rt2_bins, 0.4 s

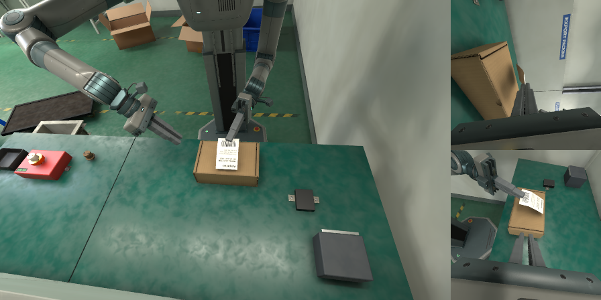R 563 -145 977, 5 57 -82, 100 -9 0, 12. L 542 36 940, 91 -40 -14, 14 -2 99, 0. Base. Camera 1003 78 1521, -58 -8 -81, -2 100 -8

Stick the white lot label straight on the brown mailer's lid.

0 128 128 128 128 128 128 231 128 127 127 128 128 128 255 128 128 128
